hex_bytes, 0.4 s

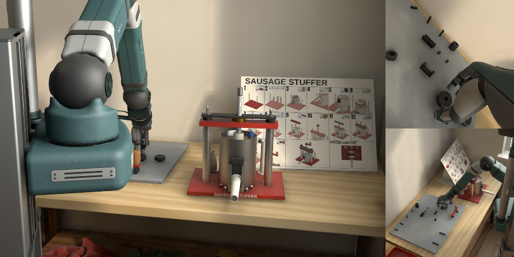R -159 507 1640, 0 100 0, 11 0 99, 31, tips 15 15 125, 15 78 125, 6 44 74. Base. Camera 1391, 0 25 97, 100 -1 0

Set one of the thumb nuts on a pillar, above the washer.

8007FA819800800800BA87FF8568008017C17FF800800800800800800
